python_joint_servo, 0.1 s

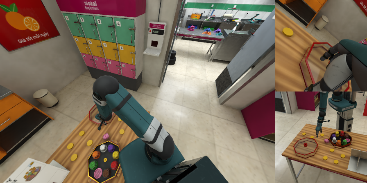R joints -33 44 123 -24 0, 468 283 156, 1 0 -100, 84 55 1, 53, tips 15 0 125, 15 91 127, 6 44 74. Torso joints 819. Base. Head -25 48. Camera 13 140 949, 61 -28 -74, -42 -91 0
arm.servo_j([-0.576, 0.768, 2.141, -0.420, -0.002])
arm.gripper.move(0.053)
arm.move_thumb(0.015, 0.000, 0.125)
arm.move_index(0.015, 0.091, 0.127)
arm.move_middle(0.006, 0.044, 0.074)
torso.move(0.819)
base.move(0.000, 0.000, 0.000)
head.move(-0.433, 0.834)

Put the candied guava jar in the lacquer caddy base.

arm.servo_j([-0.628, 0.715, 2.221, -0.441, -0.001])
arm.gripper.move(0.044)
arm.move_thumb(0.015, 0.006, 0.125)
arm.move_index(0.015, 0.088, 0.126)
arm.move_middle(0.006, 0.044, 0.075)
base.move(0.000, 0.000, -0.001)
